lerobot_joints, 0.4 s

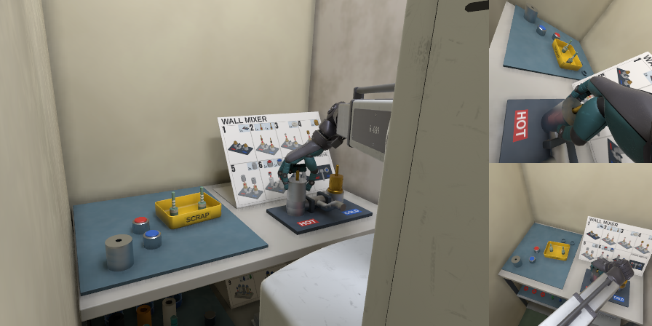R joints 26 84 122 37 -80 -86, 638 -165 99, 0 0 -100, 57 82 0, 46, tips 15 16 122, 24 77 123, 6 78 123, -8 30 73, -17 31 64. Torso joints 699. Base. Camera -147 353 433, 88 -39 -28, -40 -92 2
{"j1.pos": 26.3, "j2.pos": 84.3, "j3.pos": 122.3, "j4.pos": 37.2, "j5.pos": -80.3, "j6.pos": -86.3, "grip.pos": 50, "thumb_x.pos": 15.2, "thumb_y.pos": 16.2, "thumb_z.pos": 121.9, "index_x.pos": 24.1, "index_y.pos": 76.6, "index_z.pos": 122.7, "middle_x.pos": 5.8, "middle_y.pos": 78.3, "middle_z.pos": 122.9, "ring_x.pos": -8.0, "ring_y.pos": 29.8, "ring_z.pos": 73.0, "little_x.pos": -17.0, "little_y.pos": 31.1, "little_z.pos": 64.4, "t1.pos": 698.9, "forward.pos": 0.0, "left.pos": 0.0, "turn_left.pos": 0.0}

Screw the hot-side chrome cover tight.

{"j1.pos": 25.0, "j2.pos": 83.7, "j3.pos": 71.8, "j4.pos": 32.9, "j5.pos": -63.3, "j6.pos": -62.7, "grip.pos": 34, "thumb_x.pos": 19.7, "thumb_y.pos": 59.2, "thumb_z.pos": 104.9, "index_x.pos": 21.0, "index_y.pos": 53.1, "index_z.pos": 117.9, "middle_x.pos": 5.4, "middle_y.pos": 51.8, "middle_z.pos": 113.9, "ring_x.pos": -8.0, "ring_y.pos": 28.6, "ring_z.pos": 68.0, "little_x.pos": -16.4, "little_y.pos": 30.2, "little_z.pos": 59.1, "t1.pos": 698.9, "forward.pos": 0.0, "left.pos": 0.0, "turn_left.pos": 0.0}
